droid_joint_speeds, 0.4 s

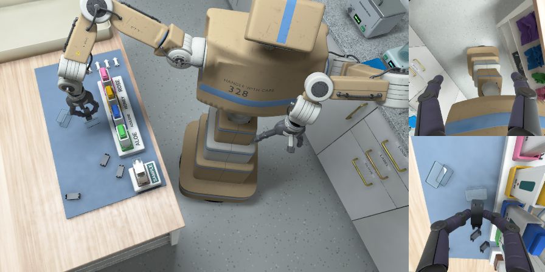R joints 11 124 -52 105 -44 22 -21, 167 -632 136, 1 0 -100, -46 89 0, 16, tips 0 -17 146, 0 16 146. L joints 138 10 -97 114 -69 43 -70, 270 85 310, 0 0 -100, 0 -100 0, 126, tips 0 75 146, 0 -74 147. Torso joints 542. Base. Camera 703 -227 1269, -40 5 -91, -9 99 10

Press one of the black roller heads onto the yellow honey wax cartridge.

[0.36, 0.42, -0.36, 0.34, 0.06, 0.09, -0.06, 0.99, 0.000, 0.000, 0.000, 0.000, 0.000, 0.000, 0.00, 0.00, 0.00, 0.00, 0.00, 0.00, 0.00, 0.00, 0.000, 0.000, 0.000, 0.000, 0.000, 0.000, 0.000, 0.000, 0.000, 0.000]
